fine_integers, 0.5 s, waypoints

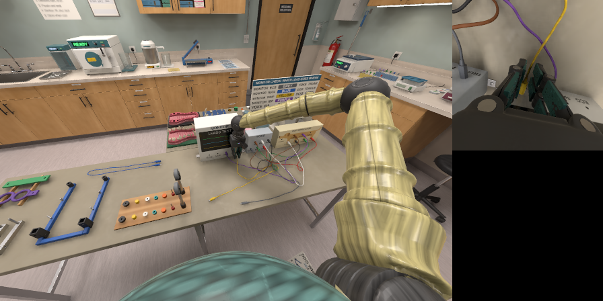R 778 -277 862, 5 0 -100, 3 100 0, 16. Base. Head -16 42. Camera 131 -24 1514, 71 -21 -67, -28 -96 0
77799,-27672,86168,417,30932,13,1618,0,0,0,-2804,7316

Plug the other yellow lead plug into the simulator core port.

77706,-27737,86429,411,30930,11,2254,-21,0,-4,-2783,7311
